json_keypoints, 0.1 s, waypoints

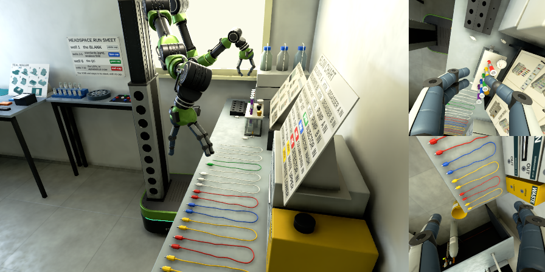R 341 -879 322, 17 -27 -95, 91 -33 26, 126, tips 0 -75 146, 12 74 147, -12 74 147. L 517 57 326, -1 -8 -100, 99 12 -2, 26, tips 0 22 146, 12 -21 147, -12 -21 147. Base. Camera 499 -1583 757, -13 87 -47, 99 13 -3
{"right": {"points": [320.5, -846.2, 436.2, 274.5, -854.4, 303.7, 407.2, -902.6, 341.2], "thumb": [0.0, -74.8, 145.6], "index": [11.5, 73.6, 146.7], "middle": [-11.5, 73.6, 146.7]}, "left": {"points": [518.8, 65.8, 445.9, 540.1, 59.5, 325.7, 494.4, 53.8, 326.7], "thumb": [0.0, 22.2, 145.6], "index": [11.5, -21.2, 146.8], "middle": [-11.5, -20.9, 146.8]}, "base": [0.0, 0.0, 0.000]}

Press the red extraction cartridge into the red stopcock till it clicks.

{"right": {"points": [321.1, -846.6, 435.8, 275.1, -854.8, 303.3, 407.8, -903.0, 340.8]}, "left": {"points": [515.5, 65.9, 448.0, 535.4, 61.0, 327.5, 489.6, 55.3, 329.0], "thumb": [0.0, 21.8, 144.9], "index": [11.5, -21.1, 146.9], "middle": [-11.5, -21.6, 146.6]}, "base": [0.1, -0.4, 0.000]}
